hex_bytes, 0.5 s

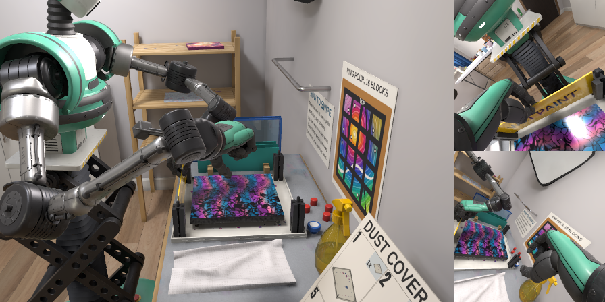R 5 314 684, 22 88 42, 41 -47 78, 17, tips 15 24 124, 16 69 126, 7 44 74, -10 40 66, -21 39 60. L -140 480 994, -9 100 -1, 99 9 9, 0, tips 15 -41 124, 24 -52 126, 6 -53 125, -10 -43 56, -22 -42 51. Base. Camera 613, -1 39 92, 100 2 0

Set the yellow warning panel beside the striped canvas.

800800800800800800D3380080080080080080080080080080080080080080080080A811917800800800FFF800800800800800800800800800800800800800800800800800800
